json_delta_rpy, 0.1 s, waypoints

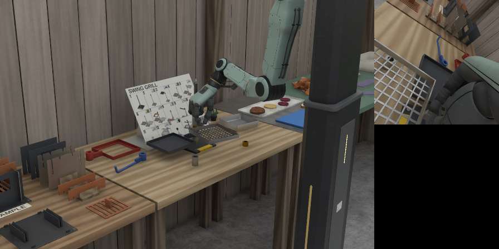R 507 -66 139, 5 -4 -100, 40 92 -1, 3, tips 18 39 148, 21 70 150, 8 53 78, -13 44 115. Base. Camera -789 1688 887, 58 -74 -33, -79 -62 0

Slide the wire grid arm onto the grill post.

{"arm": {"position": {"x": -3.0, "y": 11.8, "z": 17.9}, "rotation": {"roll": 0.5, "pitch": 0.8, "yaw": -0.3}, "grip": 0.12, "thumb": {"thumb_x": 2.0, "thumb_y": -6.0, "thumb_z": 0.0}, "index": {"index_x": -1.0, "index_y": 8.0, "index_z": 0.0}, "middle": {"middle_x": 0.0, "middle_y": 0.0, "middle_z": 8.0}, "ring": {"ring_x": 0.0, "ring_y": 1.0, "ring_z": -32.0}}, "base": {"forward": 0.1, "left": 0.0, "turn_left": 0.0}}
